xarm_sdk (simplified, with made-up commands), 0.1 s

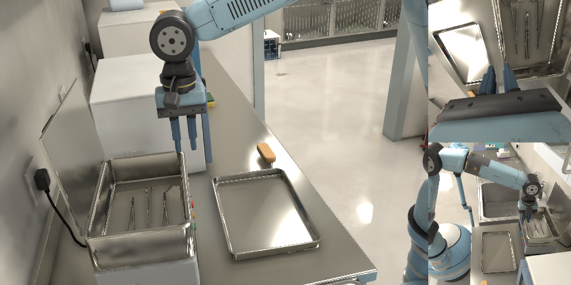R 257 610 241, 0 1 -100, 8 100 1, 20. Camera -457 665 623, 87 -14 -48, -20 -98 -7
arm.set_servo_cartesian([256.8, 609.7, 240.6, 179.6, 0.1, 175.6])
arm.set_gripper_position(185)

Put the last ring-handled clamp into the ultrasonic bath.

arm.set_servo_cartesian([253.3, 556.4, 244.7, 180.1, 0.0, 175.6])
